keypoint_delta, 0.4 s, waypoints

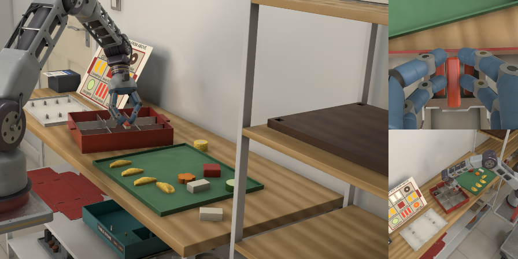R -201 562 1776, 18 86 -47, -93 0 -36, 11, tips 18 -14 146, 18 13 146, -18 15 147, -18 -16 146. Base. Camera 657, 1 31 95, 100 -4 0

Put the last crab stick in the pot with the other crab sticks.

R499543500504500502496500499i500500500m500498499r500502500 B500500500
